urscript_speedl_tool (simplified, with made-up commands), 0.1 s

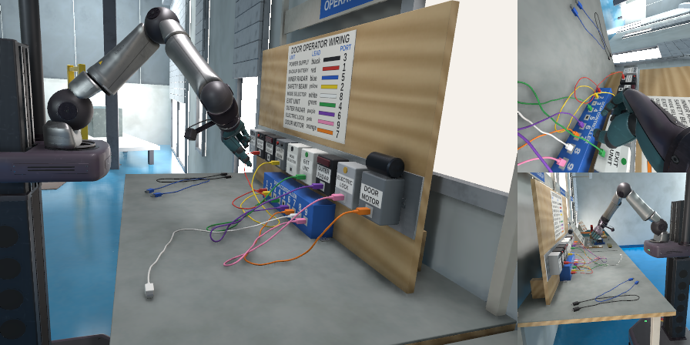R -27 192 1045, 58 79 19, -32 2 95, 16, tips 15 25 125, 15 69 125, 6 43 74, -10 40 66, -21 39 59. Base. Camera 392, 1 21 98, 100 -6 0

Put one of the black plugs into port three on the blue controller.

speedl(in_tool([0.025, 0.240, 0.097, -0.01, 0.24, 0.01]), a=5)
rq_move(213)
set_thumb([0.000, 0.000, 0.000])
set_index([0.000, 0.000, 0.000])
set_middle([0.000, 0.000, 0.000])
set_ring([0.000, 0.000, 0.000])
set_little([0.000, 0.000, 0.000])
set_base([0.000, 0.000, 0.00])
